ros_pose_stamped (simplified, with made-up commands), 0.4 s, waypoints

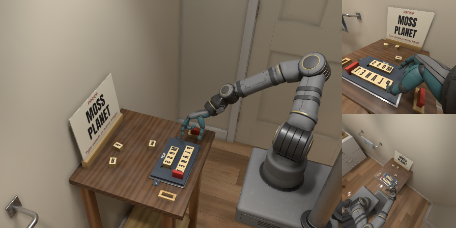R 412 -84 80, 1 60 -80, 100 1 1, 37, tips 13 5 104, 12 73 105, 5 37 62. Base. Camera 158 845 1021, 26 -71 -66, -94 -35 1
pose: {position: {x: 0.4122, y: -0.0837, z: 0.0796}, orientation: {x: -0.667, y: -0.674, z: -0.228, w: 0.221}}
gripper: {position: 0.0373}
thumb: {thumb_x: 0.0128, thumb_y: 0.0052, thumb_z: 0.1042}
index: {index_x: 0.0124, index_y: 0.0732, index_z: 0.1053}
middle: {middle_x: 0.0053, middle_y: 0.0370, middle_z: 0.0621}
base: {forward: 0.0000, left: 0.0000, turn_left: 0.000}

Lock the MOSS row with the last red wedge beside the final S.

pose: {position: {x: 0.4149, y: -0.1768, z: 0.0639}, orientation: {x: -0.671, y: -0.673, z: -0.221, w: 0.220}}
gripper: {position: 0.0375}
thumb: {thumb_x: 0.0128, thumb_y: 0.0045, thumb_z: 0.1041}
index: {index_x: 0.0123, index_y: 0.0739, index_z: 0.1053}
middle: {middle_x: 0.0052, middle_y: 0.0371, middle_z: 0.0622}
base: {forward: 0.0000, left: 0.0001, turn_left: 0.000}
